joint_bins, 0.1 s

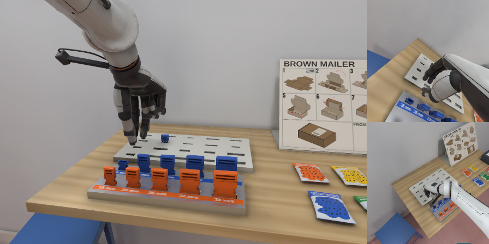R joints 21 3 114 11 30 -36, 615 -151 93, 2 0 -100, 99 -12 2, 23, tips 22 44 176, 34 88 178, 9 89 178, -14 58 88, -31 56 82. Torso joints 345. Base. Camera 3 -318 318, 95 7 -30, 7 -100 -1

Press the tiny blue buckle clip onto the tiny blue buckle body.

128 140 113 125 131 129 43 128 128 128 128 128 128 128 128 128 128 128 129 128 128 128 128 128 128 128
